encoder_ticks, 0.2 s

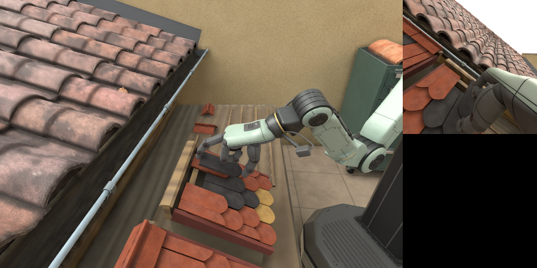R joints -11 29 110 -25 -87 19, 744 48 1042, 32 -11 -94, 89 -31 34, 72, tips 19 7 149, 27 50 76, 5 146 146, -13 45 71. Torso joints 604. Base. Camera 862 491 1468, -10 -83 -55, -98 18 -10
1920,2382,3298,1759,1061,2270,72,19,7,149,27,50,76,5,146,146,-13,45,71,604,0,0,2048

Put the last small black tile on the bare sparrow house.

1898,2392,3241,1738,1106,2305,57,19,13,149,27,50,77,5,140,148,-13,45,71,604,0,0,2048
